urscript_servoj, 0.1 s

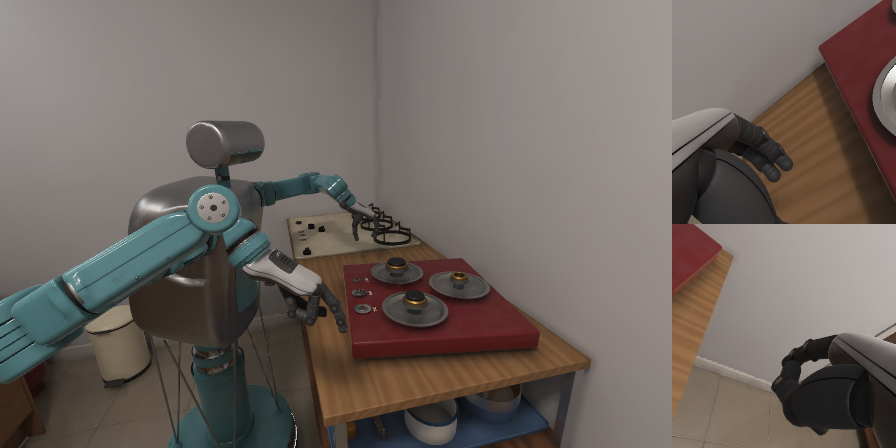R joints 124 102 -81 130 -97 85 -144, 403 -440 233, 0 0 -100, 99 -17 0, 0, tips 32 78 95, 29 110 121, 5 40 64. L joints 103 58 -85 127 56 -94 89, 518 258 142, 1 -1 -100, -92 -39 0, 56, tips 15 -11 124, 21 -82 126, 4 -82 125. Torso joints 195. Base. Camera 500 -856 529, -8 95 -29, 100 7 -5
servoj([2.1624, 1.7830, -1.4147, 2.2621, -1.6916, 1.4854, -2.5131]) # right
rq_move(255) # right
set_thumb([0.032, 0.078, 0.095]) # right
set_index([0.029, 0.110, 0.121]) # right
set_middle([0.005, 0.040, 0.064]) # right
servoj([1.8028, 1.0108, -1.4753, 2.2086, 0.9772, -1.6411, 1.5593]) # left
rq_move(106) # left
set_thumb([0.015, -0.011, 0.124]) # left
set_index([0.021, -0.082, 0.126]) # left
set_middle([0.004, -0.082, 0.125]) # left
set_torso([0.195])
set_base([0.000, 0.000, 0.0000])

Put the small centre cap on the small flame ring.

servoj([2.1624, 1.7824, -1.4146, 2.2623, -1.6925, 1.4862, -2.5128]) # right
servoj([1.7805, 1.1662, -1.4586, 2.2641, 0.9753, -1.6542, 1.5647]) # left
set_base([0.000, 0.000, -0.0002])
